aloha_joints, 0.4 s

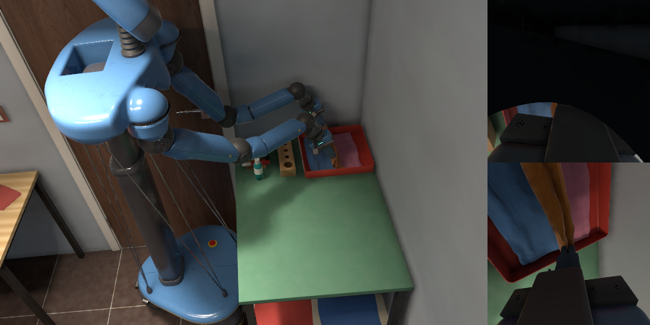R joints -33 44 46 -17 -66 -54, 691 107 876, 49 0 -87, 87 0 49, 3. L joints 10 24 82 5 -77 80, 682 303 888, 50 0 -87, 87 0 50, 2. Torso joints 677. Base. Camera 418 -1282 2217, -5 72 -69, 99 -3 -11
[0.174, 0.424, 1.437, 0.086, -1.343, 1.401, 0.02, -0.571, 0.765, 0.810, -0.297, -1.146, -0.940, 0.03, 0.677, 0.000, 0.000, 0.000]

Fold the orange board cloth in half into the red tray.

[0.177, 0.415, 1.424, 0.077, -1.393, 1.400, 0.01, -0.573, 0.760, 0.799, -0.259, -1.182, -0.946, 0.02, 0.677, 0.000, 0.000, 0.000]
